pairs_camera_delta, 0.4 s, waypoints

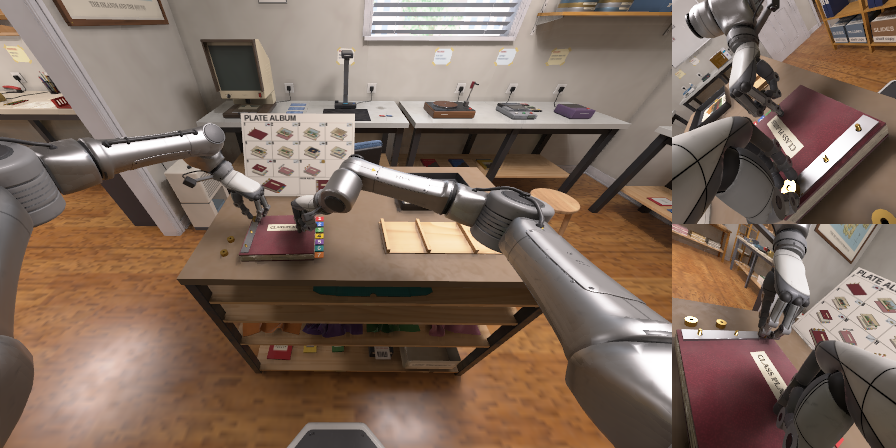R -107 17 685, -19 73 66, -63 -60 49, 0, tips 22 48 87, 18 54 135, 7 47 80, -11 44 72. L -261 -26 718, 0 73 68, -99 -9 9, 11, tips 16 -36 133, 26 -63 135, 6 -63 135, -11 -46 60. Base. Head 0 42. Camera 515, 0 -74 -67

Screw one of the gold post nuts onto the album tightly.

R: position x=+1 y=+6 z=+6 rotation rx=-0.4 ry=+0.2 rz=-0.2 thumb thumb_x=+0 thumb_y=+0 thumb_z=+1 index index_x=-2 index_y=+10 index_z=+2 middle middle_x=-1 middle_y=+0 middle_z=-1 ring ring_x=+0 ring_y=+0 ring_z=+0 | L: position x=+2 y=+1 z=+1 rotation rx=-0.8 ry=+25.8 rz=+23.1 grip=-11 thumb thumb_x=-2 thumb_y=-3 thumb_z=-1 index index_x=-1 index_y=+4 index_z=-2 middle middle_x=+1 middle_y=+1 middle_z=+0 ring ring_x=+0 ring_y=+1 ring_z=+1 | base forward=+0 left=+0 turn_left=+0.1 | head pan=+0.2 tilt=+0.1
